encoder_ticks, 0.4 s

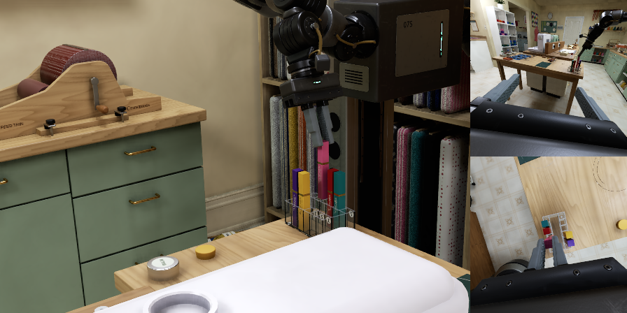R joints -14 118 2 84 -56 24 -74, 480 -678 175, 37 -3 -93, -9 -100 0, 15. L joints 41 8 -7 123 -78 -20 -115, 515 -5 227, 37 -93 -7, -92 -35 -16, 110. Torso joints 605. Camera 1431 -1518 534, -79 53 -29, 57 82 -5
1891,3386,2072,3009,1413,2315,1210,15,2519,2134,1964,3451,1163,1824,744,110,605

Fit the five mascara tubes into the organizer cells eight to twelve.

1886,3387,2079,3017,1416,2312,1219,0,2519,2134,1964,3451,1163,1824,744,110,605
